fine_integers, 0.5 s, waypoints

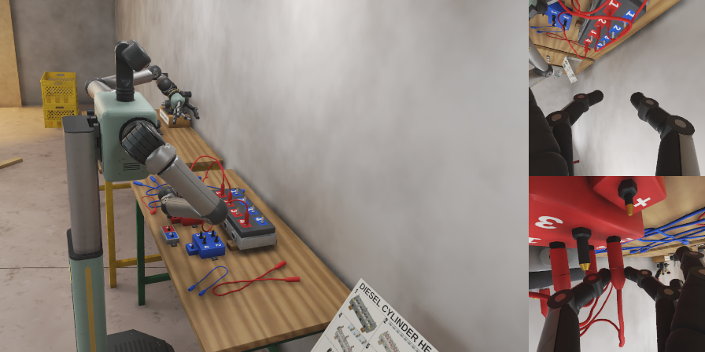R 333 213 96, 49 72 -49, -81 59 5, 13, tips 0 -15 143, 23 78 145, 0 15 147, -23 78 145. L 431 425 433, 42 -73 -54, 87 50 0, 34, tips 0 27 145, 23 -103 129, 0 -25 147, -23 -103 129. Base. Camera -190 -1624 1026, 42 82 -38, 90 -42 9
33295,21323,9598,-9422,19228,6158,1305,0,-1545,14333,2303,7763,14485,0,1530,14656,-2303,7808,14540,43129,42455,43336,11061,19066,-6017,3409,0,2687,14511,2303,-10262,12921,0,-2492,14656,-2303,-10254,12929,0,0,0

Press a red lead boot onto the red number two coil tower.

33212,21308,9346,-9458,19254,6121,3389,0,-2885,14429,2303,9164,13785,0,2659,14664,-2303,9208,13740,43154,42489,43321,11063,19069,-6013,3400,0,2725,14497,2303,-10255,12928,0,-2481,14662,-2303,-10285,12913,-2,8,-2
